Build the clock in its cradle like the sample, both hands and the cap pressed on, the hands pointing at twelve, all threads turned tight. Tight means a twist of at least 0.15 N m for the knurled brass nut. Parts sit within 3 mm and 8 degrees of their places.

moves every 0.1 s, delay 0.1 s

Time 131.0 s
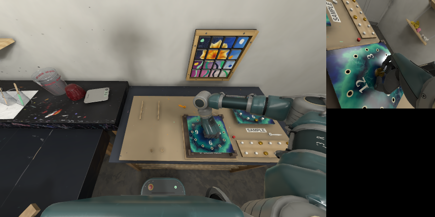C554 R561649316500600500552500415013t517527606i518566608m507544573r490540565l479539559e601565292 E500554

R499499502500548500500t502513495i503486493m500500497r500500497l501501497e511502486
R501499503500557500500m500500497r500500497l501501498
R502499502500559500500i503486494m500500497r500500497l500500498
R503500501500560500500i502487494m500500497r500501497l500500498e522499468
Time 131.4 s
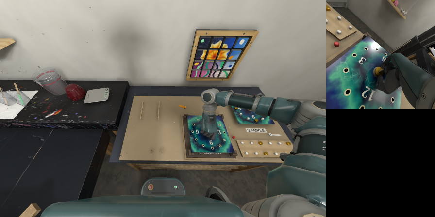C554 R560649316500600500486500401008t515531605i518563607m507544569r490540561l479540555e608567284 E500554

R505500500500560500500m500500497l500500498
R506499499500559500500t505508497m500500497r500501497l500501498
R507499498500559500500t505510497i502488495m500500497
R507500497500559500500t505509496i502488494m500501498r500501498l500501499
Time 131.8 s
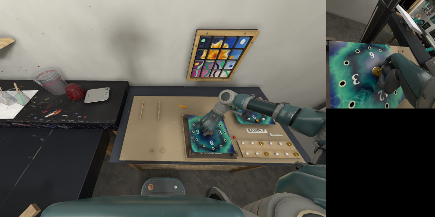C554 R560648317500600500424500436002t514534604i518560607m507544565r490541558l479540553e614565273 E500554

R506500495500557500500t505509496i502488494l500501499e517488454
R505500493500537501500t505508496i502487494m500501499r499501499
R503500492500515501500t506508496
Ri503487494r500501500
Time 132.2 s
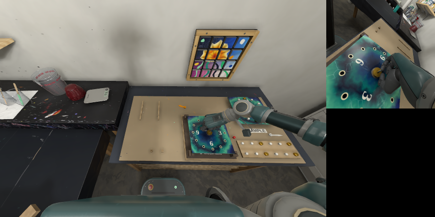C554 R561648318500600500400500504000t513539604i518558607m507545563r490542556l478542551e620562257 E500554

hold
R499499499500500500500
hold
Rt505509496i503487493
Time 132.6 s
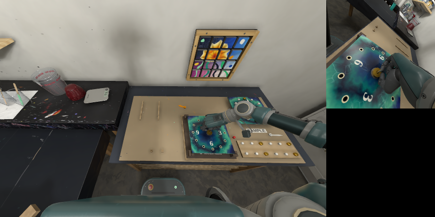C554 R561648319499600500400500505000t514540604i519555607m507545563r490543556l478542551e620562257 E500554

hold
Ri502489494
R501502493i502490494
R502504489500498499500t503499502i501499498m500500502r500499502l500499501
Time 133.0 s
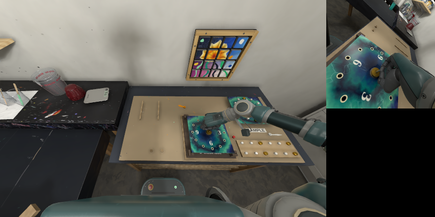C554 R560648320499600500400499505000t515542603i519553607m507545562r490543556l478542551e620562257 E500554

R503505486499497499500t501486503i498513501m500498507r500498507l500499503
R503505486499497499500t500478504i497520501m500499507r500498508l501498507
R502504488499497500500t503476504i497519500m500498508l501498507
R501503491499496500500t505481503i498510500m500500506r500499503
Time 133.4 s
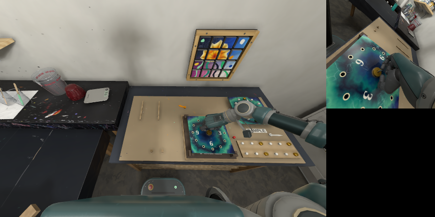C554 R561648317501600500400501502013t512528605i517569608m507544569r490541563l478540556e620562256 E500554

R499500498500496500500t503493500r500500502
Rt501500500
Rt500503500i500499500r500500501
hold
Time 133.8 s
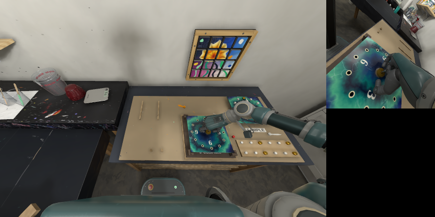C554 R561649317500600499400500498026t517518607i516575608m507544574r490541566l479539559e620562257 E500554

hold
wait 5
R499499500
hold
hold
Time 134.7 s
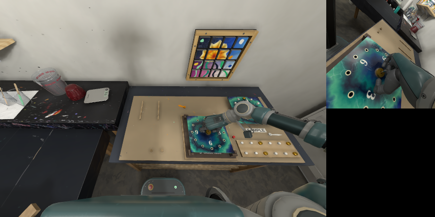C554 R561649317500600500400500498024t516520607i516574608m507544574r490540566l479539559e620563258 E500554

hold
R499498499501500500500t500503500i500496500
R499497499t500504500
hold
Rt500499500i500498500
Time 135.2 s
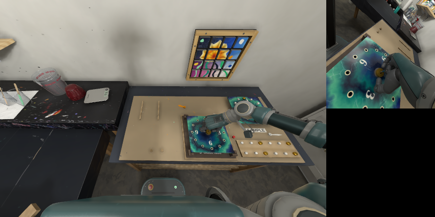C554 R561648317500600500400500498019t516523607i517570608m507544574r490540566l479539559e620562257 E500554

Rt501502499i501496499m500500498r500500498l500501499
Rt500499500i500500499m499500500r499500500l500501500
Rt500501500i500502500l500500501
Rm500500501r500500501
hold
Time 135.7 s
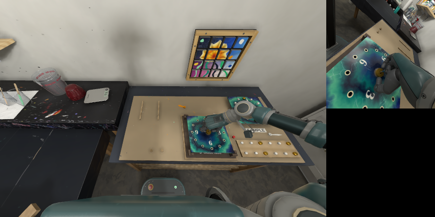C554 R561648317500600500400500498018t517523606i517569607m506544574r490540566l478539559e620562257 E500554

hold
Rt501505500i500495500
R499499500500501500500
R499499500500502500500i501495500
R499499499500502500500t500498500i500499500
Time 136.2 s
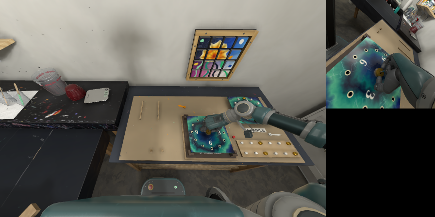C554 R561648317500600500400500499013t517527607i517566608m506544574r490540566l478539560e620562257 E500554

R499500498500502500500t500502498i501496498m500500499r500500499l501500499
R500500499500502500500t500509496i501491495m500500497r500500497l501500497
R500500499500506500500t501514495i502487494
R499499499500511500500m500500497r500500497l501500497
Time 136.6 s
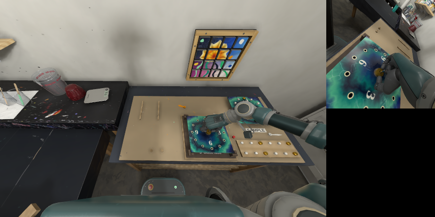C554 R561648317500600500400500501012t517527606i518565607m506544573r490540565l479539559e620562257 E500554

R499499499501514500500m500500497r500500497l501500497
R500499499500514500500t501508497i501492497m500500497r500500497
R500500499500514500500t501507497i501493497m500500497r500500497l500500498
R499500499500513500500t502508497i502492497m500500497r500500497l500500498
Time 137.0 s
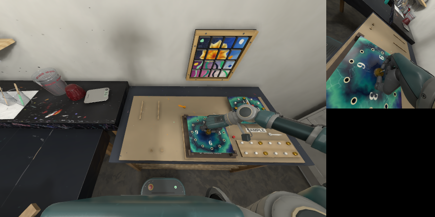C554 R562648317500600500402500521011t517528607i517565608m506544568r490540561l479539555e621561252 E500554

R499500498500513500500t501507497i501492497m500500497l500500498
R499500498500514500500m500500497r500501498l500501498
R499500498500514500500m500500497
R499500498500514500500t502509496i502490496m500501498r500501499l500501499
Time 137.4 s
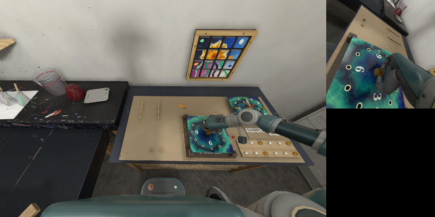C554 R562648317500600500407500537011t517528607i517565608m506544565r490540558l479539552e622560249 E500554

R499500498500513500500t502511495i502488495r499501499l500501499
R499500498501513500500t502513495i502487494
R499499498501514500500t502514494i503486493r500501499l500501499
R499500498500514500500t502516493i503484492r500502499
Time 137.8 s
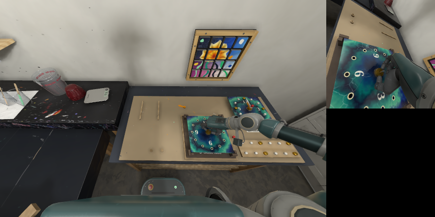C554 R562648317500600501417500556012t517528607i517565608m506545563r490541557l478541551e622559245 E500554

R499500499500514500500
R498500498500513500500t503517492i503483491
R498500498500511500500
R498500498500509500500
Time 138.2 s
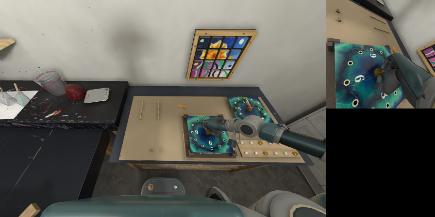C554 R562648317500600501430500571012t517528607i517565608m506545563r490543556l478542551e623559243 E500554

hold
hold
R498500499
hold
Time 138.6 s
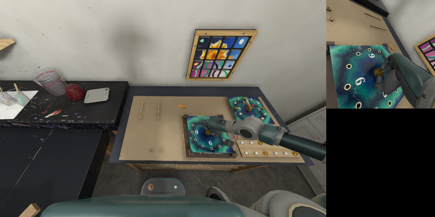C554 R562648317500600501434500575012t517528607i517565608m506545563r490543556l478542551e623559243 E500554

R498500499500501500500
R498500498500503500500t502516493i503484492
R498500498500507500500
R499500498500515500500t502515494i503485493
R499500497499522500500
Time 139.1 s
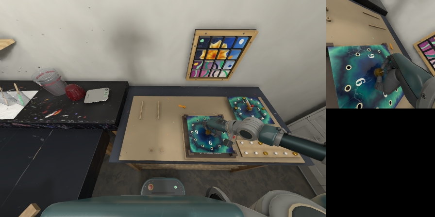C554 R562648317500600500438500578012t517528607i517565608m506545563r490543556l478542551e623559243 E500554

R499501497499528500500t503514494
R499501497500532500500
R498501497500538500500
R498501497500545500500
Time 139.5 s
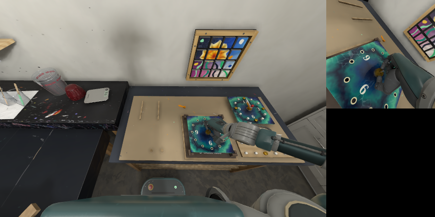C554 R562648317500600500476500597011t517528607i518565608m506545563r490543556l478542551e622560244 E500554

R498501497500551500500e493516535
R498501497500555500500
R497502498499557499500
R497502498499559499500
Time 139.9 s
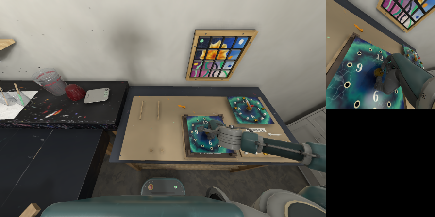C554 R562648316499600501537500593012t517528607i518565608m506545563r490543556l478542551e620565256 E500554

R497502499499559499500e475527550
R497502499499558500500
R497501500499554500500
R498501500499544499500
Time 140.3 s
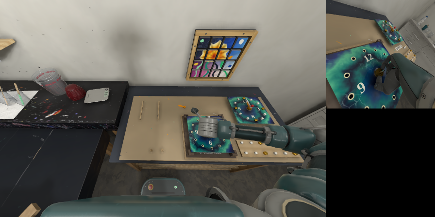C554 R562648316499600501593500537012t517528607i518565608m506545563r490543556l478542551e611576275 E500554

R498501500499530499500
R499501500499515500500
R499501500500506500500
hold
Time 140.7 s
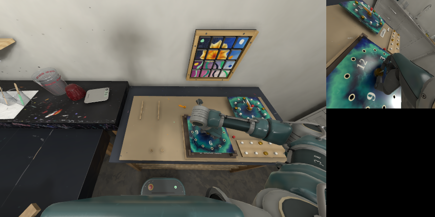C554 R561648315500600501600500492012t517528607i518565608m506545563r490543556l478542551e606582280 E500554

hold
hold
R499500499500500500500
hold
hold
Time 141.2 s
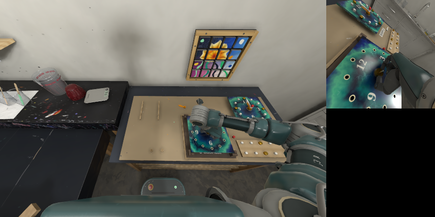C554 R561648315500600501600500491012t518528607i518565608m506545563r490543556l478542551e606582280 E500554

hold
R499499499
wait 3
R499501500500499500500t501511495i501490495
R499501501500497500500t500504499i500496499
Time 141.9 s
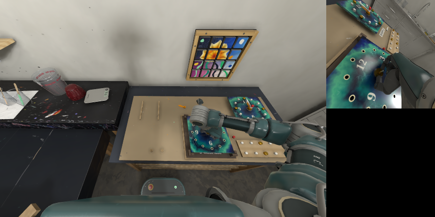C554 R561648315500600501600500491012t518528607i518564608m506545563r490543556l478542551e606582280 E500554

R500501501499490500500t500499500i501500500
R500501501500481500500t500498500i500501500
R500501500500465500500t500497500i500502500
R500500499500451500500t500497500i500502500
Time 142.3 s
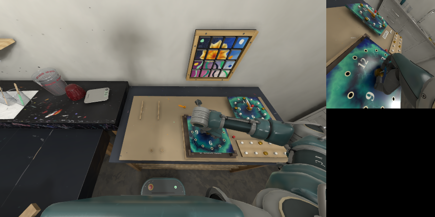C554 R562648316500600501599500510014t518526607i518566608m506545563r490543556l478542551e608580277 E500554

R501499499500444499500t500497500i500504500e526474465
R501498499501442500500m500499504r500499502l500499501
R500499500501441500500t499500499i499502499m500500506r500498506l501498505
R499499500501442500500m500500506r500499504l500499504
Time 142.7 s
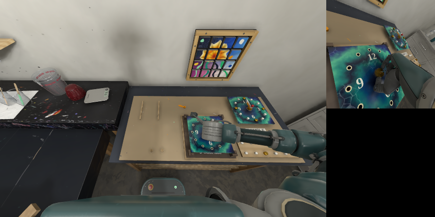C554 R562648316500600500571500571019t518523607i518570608m506544564r490543556l478541551e616572266 E500554

R499499500501444500500m500500506r500497504l501499506
R499498501501446500500m500499505r500498504
R499499501501453501500l501499504
R499499501501460501500m500500502l500500502
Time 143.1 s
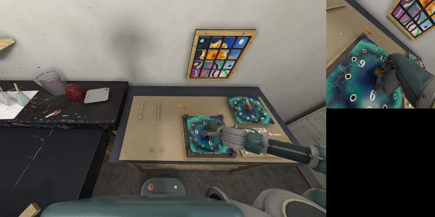C554 R562648316501600500490500599018t517524606i517570608m506543573r490539563l479539558e622561245 E500554

R500499501500466501500r500501502
R500498502501470500500
R499498502501473500500
R499499501501475500500
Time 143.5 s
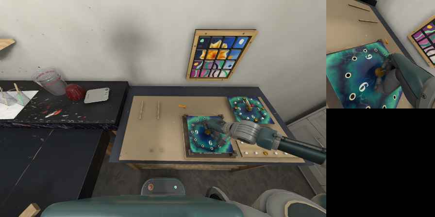C554 R562648317501600500446500584018t517524606i517570608m506544574r490540566l479539560e623559243 E500554

R499500500500474500500
R498500500500473500500
R497500499500471500500
R497500499500466500500e498503518
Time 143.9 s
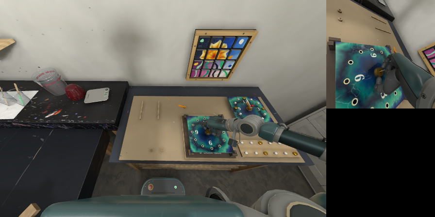C554 R562648317500600500422500563018t517524606i517570608m506544574r490540566l479539560e622560245 E500554

R497499499500459500500
R497499500501453500500
R496500499501447500500e490509539
R497500499500443499500e486508546
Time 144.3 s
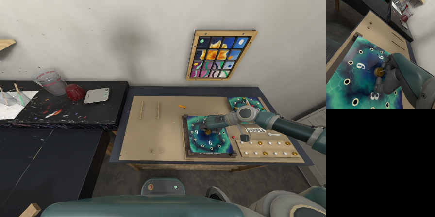C554 R561649317500600501400500503018t517524606i517570608m506544574r490540566l479539560e620563258 E500554

R497499499500441499500
R497499498500441499500
R498500497500442499500e479505542
R499500497500442499500
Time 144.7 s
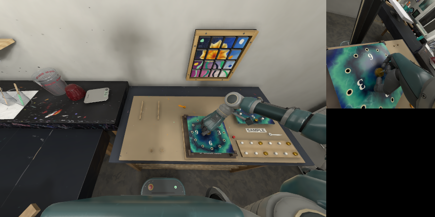C554 R560648317499600501430500429018t517524606i517570608m506544574r490540566l479539560e612566276 E500554

R499500497500441499500
R499500497501441499500e480501529
R499501497501441498500
R500500497501446498500
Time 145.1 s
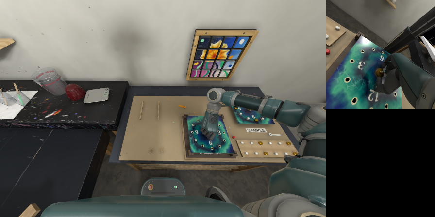C554 R560648316499600500494500400018t517524606i517570608m506544574r490540566l479539560e606566285 E500554

R500500498500456499500e490496513
R500500498500470499500
R499500499500485499500
hold
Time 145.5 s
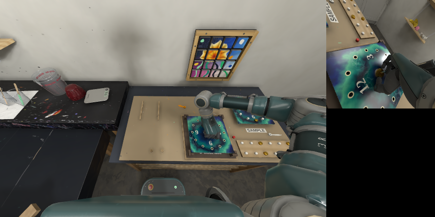C554 R561648315500600500557500418018t517524606i517570608m506544574r490540566l479539560e601565292 E500554

hold
hold
R499499499500501500500t501505500i501495500
hold
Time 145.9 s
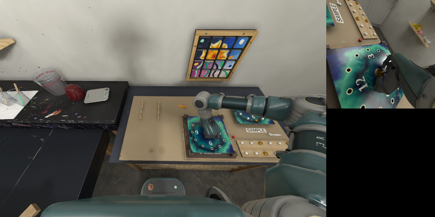C554 R561648316500600500557500418016t517525606i517569608m506544574r490540566l479539560e601565292 E500554

R499499499501502500500i501495500
R499500499501504500500t500498500i500499500
R499500499500509500500t500503499i501495498m500500499r500500499l500500499
R499500500500517500500t500509496i501491495m500500497r500500497l501500497
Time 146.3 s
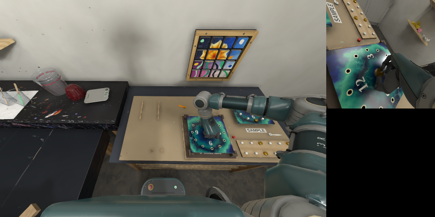C554 R561648316500600501552500415013t517526606i518565608m506544574r490540566l478539559e602565291 E500554

R499499500500534500500t501513495i502489494
R499499501500550500500t502511496m500500497r500500497l501501497e512502485
R499499501500558501500t502513495i502488495m500500497r500500497
R499499501500560501500t503513495i502487495m500500497r500500497l500500498
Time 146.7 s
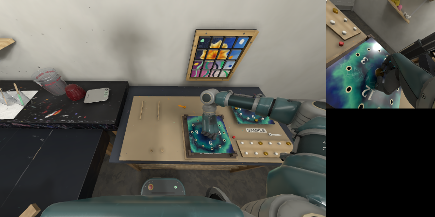C554 R561648316501600500504500400011t516528606i518565607m506544570r490540562l479540556e604566288 E500554

R500499501500561501500m500500497r500500497l500500498e521498468
R500499501500560500500m500500497l500500498
R501499501500560500500m500500497r500501497l500501498
R501499500501560500500
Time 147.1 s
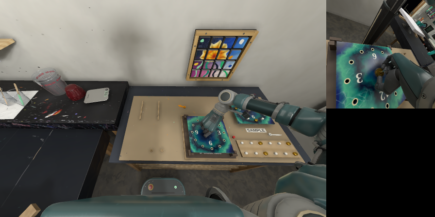C554 R561648317501600500420500440011t516528607i518565608m506544566r490540558l479540553e615565271 E500554

R501499500501561501500m500500497l500501498
R501499499501560501500m500501498r499501499
R501499499501554501500
R501499498501548500500
